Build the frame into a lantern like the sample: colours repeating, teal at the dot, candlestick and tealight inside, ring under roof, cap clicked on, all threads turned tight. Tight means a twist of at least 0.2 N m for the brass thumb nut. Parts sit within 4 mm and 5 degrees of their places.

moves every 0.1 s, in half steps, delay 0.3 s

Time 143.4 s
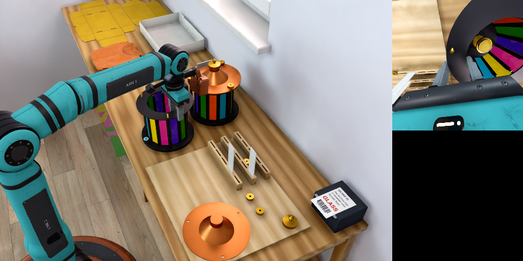C543 R476729514500600500445500583053

R498492499
R498468499
R502440489
R510412467
R522406434
R534426397
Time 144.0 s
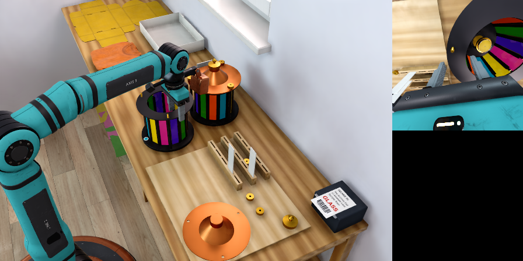C543 R476726514500600500445500583058

R544458371
R550492353
R550516349
R551530347
R550538349
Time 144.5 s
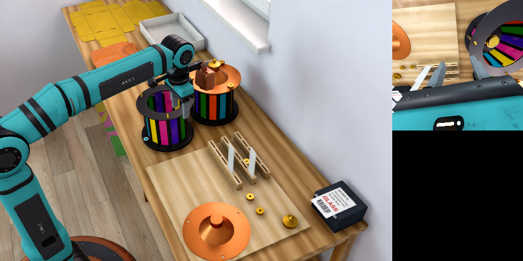C543 R483713495500600501445499583058

R550544349
R550546349
R550548349
R550550349
R549554351
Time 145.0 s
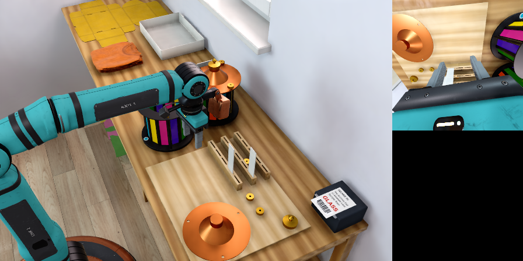C543 R493721465499600501445499583058

R548558352
R548566357
R545574365
R539580384
R529582409
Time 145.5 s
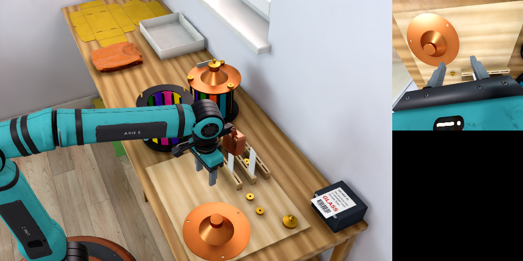C543 R503732437500600501445499583058

R517570443
R508556470
R503534488
hold
hold
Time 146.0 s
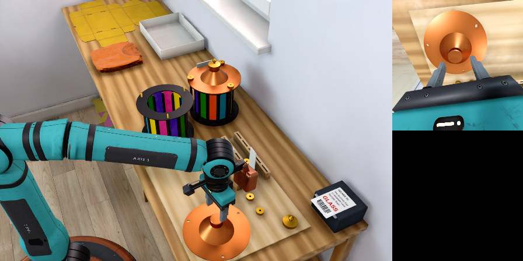C543 R509746420500600501445499583058

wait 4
R497498501
R496498502
hold
hold
hold
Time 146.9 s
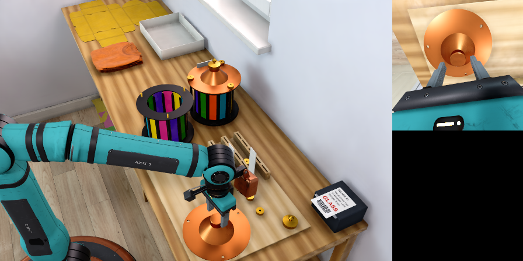C543 R510749419500600500445500583058

R498512499
R497524498
R497534498
R496532500
R496522500
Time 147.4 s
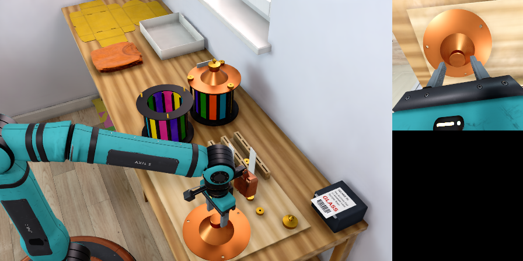C543 R509750419500600500445500583058

hold
hold
hold
hold
R498498499500500500460
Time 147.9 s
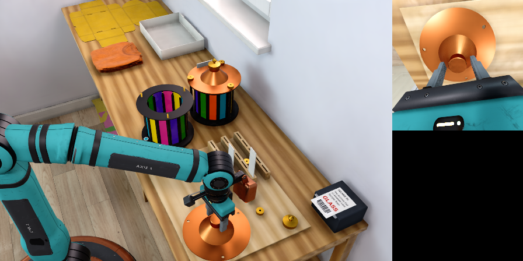C543 R509755419500600500445500583058

R498498499500500500460
R498496499500500500460
R497496501500500500490
R497484501500500500490
R496462502500500500490
R492432514
R485402535
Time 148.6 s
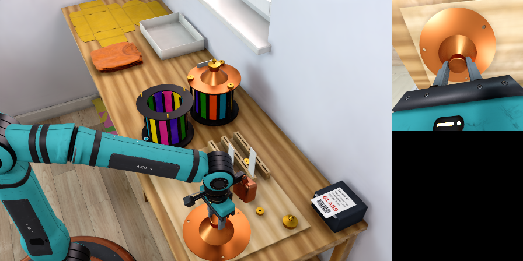C543 R509755419500600500445500583039

R474384561
R465382586
R455392606
R450404619
R448416627
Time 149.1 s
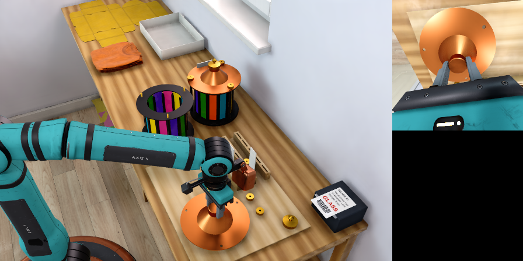C543 R507740425500600500445500583039

R445426632
R443432636
R443436640503498499500
R443438640
R442442642
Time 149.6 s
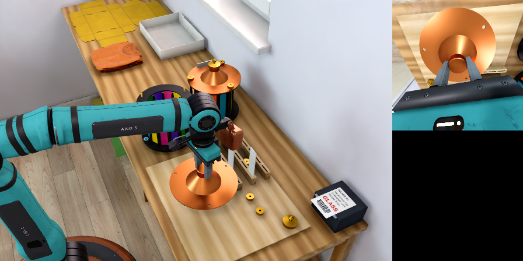C543 R497723449500600499445501583039

R442444642
R442444642
R442446642
R442446642
R441450644
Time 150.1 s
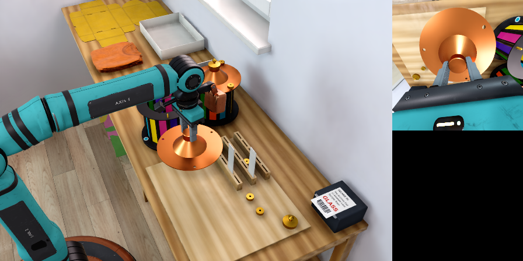C543 R487711477500600500444500583039

R440454645
R439464647
R440474648
R443496640500498500500
R449522625
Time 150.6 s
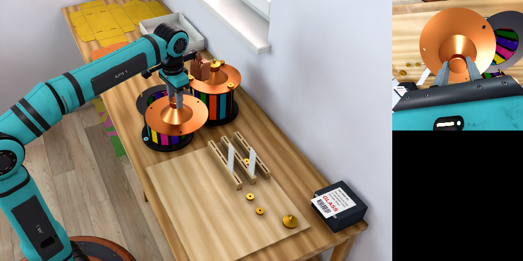C543 R475702505501600500444500583039

R460544594
R475552559502500501500
R487544527
R495526509
hold
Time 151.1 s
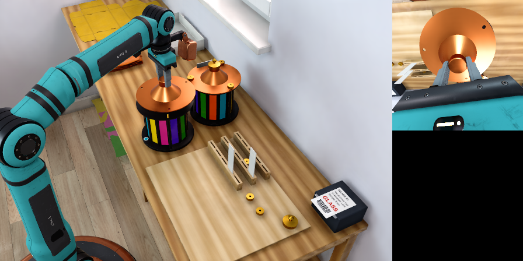C543 R466704530501600500443501582039

hold
hold
hold
hold
hold
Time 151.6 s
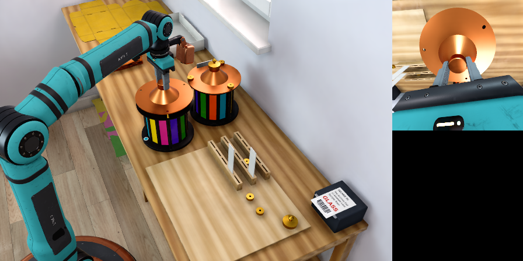C543 R465709532500600500443500582039

hold
R500496496
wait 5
R498500496
R498504496
R498508496
R499508497
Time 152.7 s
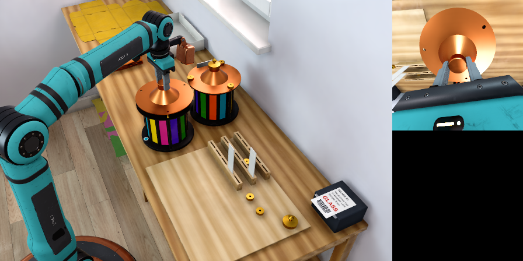C543 R465709532500600500443500582039

R499510497
R499510497
R499510497
R499510497
R499512497
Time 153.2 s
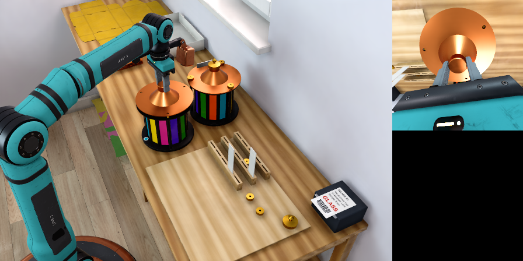C543 R465711532500600500443500582039

R498512499
R498508499
hold
R499498497
hold
